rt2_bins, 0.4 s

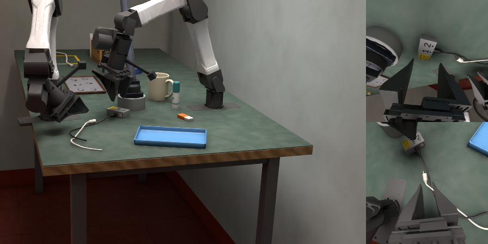R 172 -214 860, -22 63 -74, 94 34 2, 26. L 97 -77 871, -21 -21 -95, 66 -75 2, 60. Camera 1860 -604 1352, -88 38 -29, 39 92 4

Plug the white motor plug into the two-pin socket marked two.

0 128 128 126 128 130 131 168 127 127 125 132 128 118 51
